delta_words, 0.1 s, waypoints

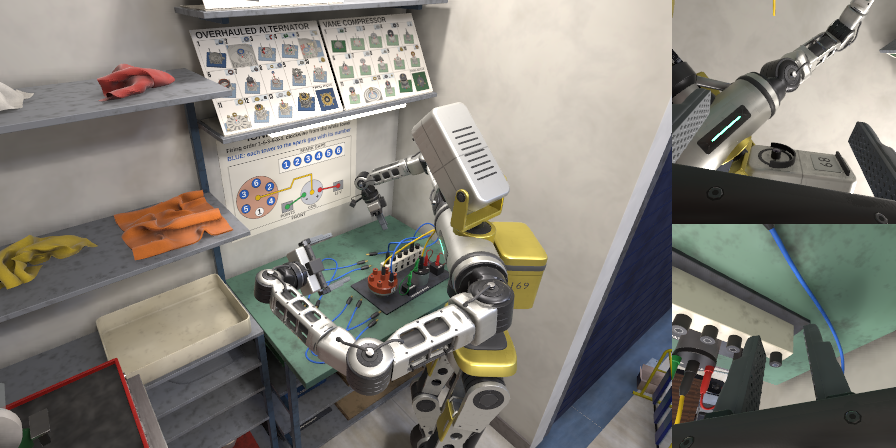R 194 899 1480, 43 89 -16, 8 14 99, 32. L -5 631 875, 72 13 68, -39 -74 55, 110. Base. Camera 1043, 0 52 86, 100 1 0

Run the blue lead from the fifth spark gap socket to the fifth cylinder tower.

R left 26 down 17 away 38 tipnear 3 ccw 9 tipleft 23 L down 1 tipleft 1 B500500500
